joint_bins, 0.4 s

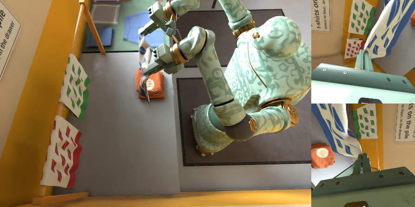R joints 148 24 -108 84 -114 84 -54, 605 -116 1356, 79 2 -62, 62 1 79, 3. L joints 128 18 -78 80 105 -113 8, 604 80 1357, 78 2 -62, -62 -2 -78, 2. Torso joints 312. Base. Camera 604 451 1896, -3 -41 -91, -100 9 -1

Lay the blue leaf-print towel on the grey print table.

107 119 122 131 108 111 157 12 101 143 127 142 93 153 115 0 128 128 128 128
